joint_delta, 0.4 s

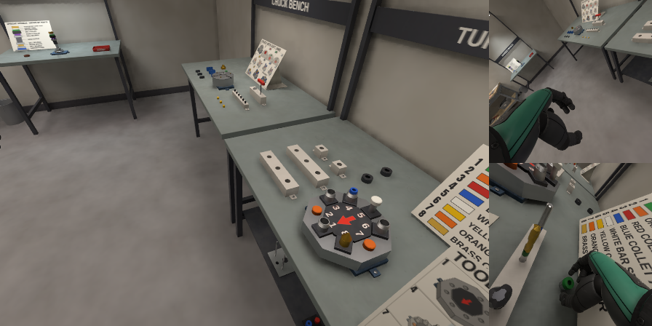R joints -12 63 -3 40 127 -42 -78, 272 -702 32, 0 -1 -100, 100 -1 0, 24, tips 15 20 124, 15 74 126, 7 43 74, -10 40 66, -22 39 59. L joints 82 87 -64 109 82 -74 23, 455 406 448, -1 0 -100, -100 -1 1, 43, tips 15 -17 125, 24 -76 125, 6 -76 125, -10 -41 66, -22 -39 59. Torso joints 429. Base. Head -6 38. Camera 88 -9 681, 78 -8 -62, -10 -99 0

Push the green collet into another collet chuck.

R497501501502500502501492t500505500i500494500m500500500r500500500l500500499 Lt500500500m500500500r500500500l501500500 E500499
